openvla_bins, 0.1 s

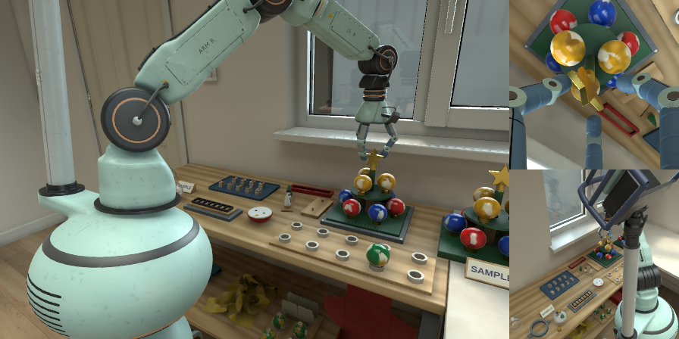R 334 -48 865, 5 95 32, -96 -4 28, 53, tips 0 -35 147, 30 17 147, -30 17 147. Base. Camera 450, -4 -95 -32

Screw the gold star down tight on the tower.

129 128 129 128 131 129 75 128 124 127 130 129 127 126 129 127 128 128 128
